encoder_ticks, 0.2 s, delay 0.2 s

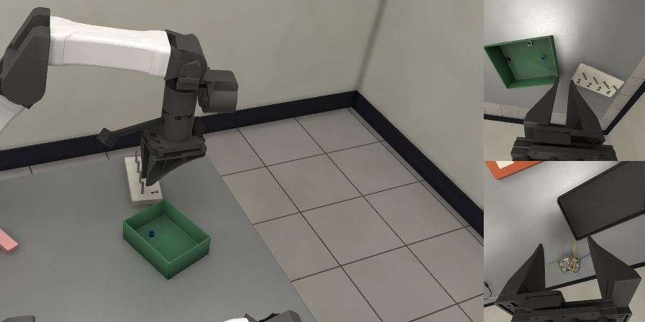R joints -1 24 74 81 88 2, 399 -297 127, 3 3 -100, 4 100 4, 75. L joints 4 36 62 85 88 13, 428 260 103, -5 -3 -100, -16 99 -2, 20. Camera 243 -576 853, 31 71 -63, 95 -30 13
2041,2316,2895,2965,3049,2067,75,2091,2457,2753,3016,3050,2193,20

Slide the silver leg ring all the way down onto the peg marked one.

2041,2316,2895,2965,3049,2067,75,2118,2559,2619,3054,3022,2356,20
